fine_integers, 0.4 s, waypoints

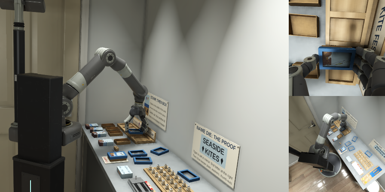R 586 -261 62, 0 7 -100, 67 -74 -5, 97, tips 0 -61 176, 30 59 178, 0 59 178, -30 59 178. Base. Camera -1189 -888 658, 94 30 -18, 32 -94 7
58620,-26131,6171,-28730,-11012,-405,9680,0,-6103,17567,3034,5901,17821,0,5907,17829,-3034,5871,17814,0,0,0

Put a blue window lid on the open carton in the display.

58694,-26090,5409,-28557,-11060,488,9711,0,-6210,17565,3034,5994,17819,0,6004,17829,-3034,5970,17814,6,0,4
